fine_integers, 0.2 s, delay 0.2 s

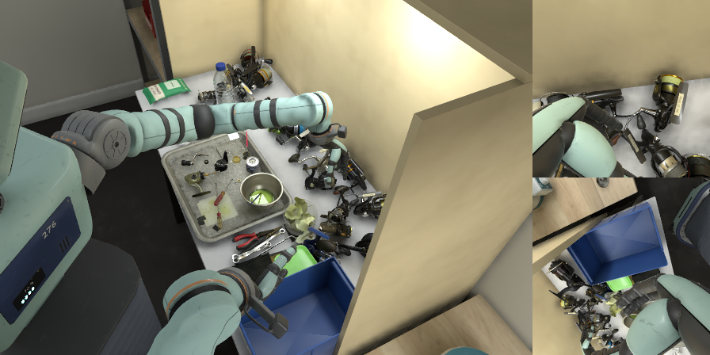R 503 112 336, 36 93 -10, -21 -2 -98, 54, tips 13 6 105, 18 73 105, 3 73 105. L 522 525 102, 24 -59 -77, -37 -79 49, 49, tips 13 4 104, 12 -79 107, 6 -36 63. Camera 587 -221 921, -22 63 -75, 94 33 0
50289,11247,33550,-16050,4644,-1391,5429,1269,581,10466,1769,7262,10524,350,7277,10536,52224,52493,10233,24851,-3833,4615,4930,1282,433,10437,1239,-7881,10666,556,-3633,6254

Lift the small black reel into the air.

50291,11240,33541,-16051,4643,-1391,5452,1278,552,10465,1771,7316,10502,347,7260,10533,52279,52562,9731,24875,-3925,4756,4939,1277,422,10440,1236,-8254,10533,552,-3638,6187
